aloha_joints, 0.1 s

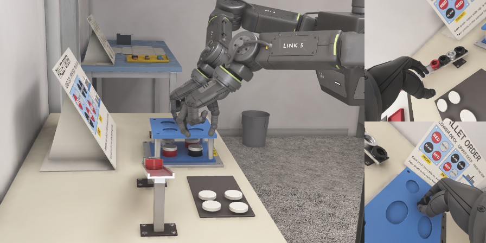R joints 103 19 -115 103 58 -69 100, 543 -17 104, 0 0 -100, 100 -8 0, 4, tips 14 26 104, 13 48 105, 6 38 53, -9 36 47, -18 35 43. L joints 112 68 -114 111 68 -57 50, 542 307 166, 0 0 -100, -100 0 0, 39, tips 12 -13 105, 20 -65 106, 5 -64 106, -8 -34 55, -18 -33 50. Torso joints 723. Camera 706 1355 476, -12 -96 -26, -99 11 3
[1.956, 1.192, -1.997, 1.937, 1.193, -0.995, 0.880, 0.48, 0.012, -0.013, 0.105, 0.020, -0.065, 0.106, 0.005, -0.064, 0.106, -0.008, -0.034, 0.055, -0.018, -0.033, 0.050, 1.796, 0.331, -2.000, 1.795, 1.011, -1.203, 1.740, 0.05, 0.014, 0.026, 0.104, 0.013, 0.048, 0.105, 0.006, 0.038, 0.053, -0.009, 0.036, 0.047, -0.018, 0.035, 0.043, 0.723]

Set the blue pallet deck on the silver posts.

[1.955, 1.190, -1.997, 1.934, 1.194, -0.994, 0.880, 0.28, 0.012, -0.021, 0.105, 0.020, -0.057, 0.106, 0.005, -0.057, 0.105, -0.008, -0.034, 0.055, -0.017, -0.032, 0.049, 1.791, 0.330, -2.002, 1.793, 1.008, -1.202, 1.741, 0.06, 0.014, 0.025, 0.104, 0.013, 0.049, 0.105, 0.006, 0.038, 0.053, -0.009, 0.036, 0.047, -0.018, 0.035, 0.043, 0.723]
